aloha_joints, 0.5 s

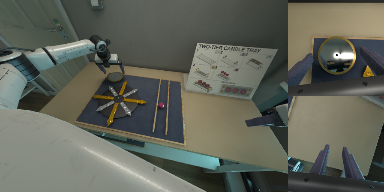R joints 87 68 -75 126 -101 93 34, 437 -291 177, 32 -4 -95, 36 -92 16, 35. L joints 77 60 -82 77 -110 68 42, 600 469 68, 35 14 -93, 37 -93 0, 128. Torso joints 304. Base. Head 23 50. Camera 140 30 508, 58 25 -77, 39 -92 0
[1.348, 1.049, -1.433, 1.343, -1.918, 1.193, 0.727, 1.00, 1.512, 1.186, -1.306, 2.200, -1.759, 1.615, 0.589, 0.27, 0.304, 0.000, 0.000, 0.000, 0.404, 0.881]

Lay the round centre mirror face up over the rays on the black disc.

[1.319, 1.034, -1.486, 1.321, -1.926, 1.116, 0.749, 1.00, 1.510, 1.186, -1.307, 2.201, -1.761, 1.613, 0.590, 0.27, 0.305, 0.000, 0.000, 0.000, 0.404, 0.881]
